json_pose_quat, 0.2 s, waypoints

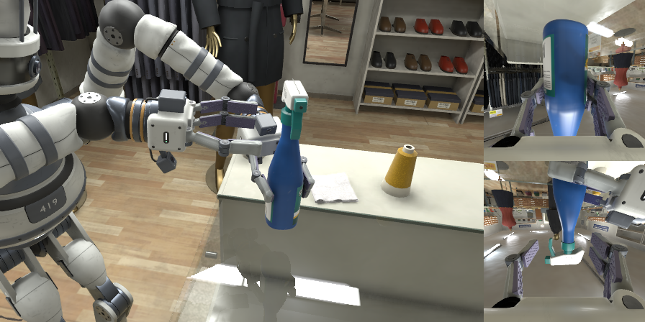R 539 124 254, 82 56 -10, -56 83 0, 89. L 590 162 141, 75 -59 -31, 62 79 0, 59. Camera 766 -275 507, -43 71 -56, 85 53 2
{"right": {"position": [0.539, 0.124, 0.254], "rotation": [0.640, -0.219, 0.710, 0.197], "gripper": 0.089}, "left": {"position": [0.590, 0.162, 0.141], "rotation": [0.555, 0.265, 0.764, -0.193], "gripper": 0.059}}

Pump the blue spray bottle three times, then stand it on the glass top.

{"right": {"position": [0.568, 0.145, 0.254], "rotation": [0.640, -0.215, 0.712, 0.193]}, "left": {"position": [0.591, 0.162, 0.142], "rotation": [0.556, 0.265, 0.764, -0.193], "gripper": 0.048}}
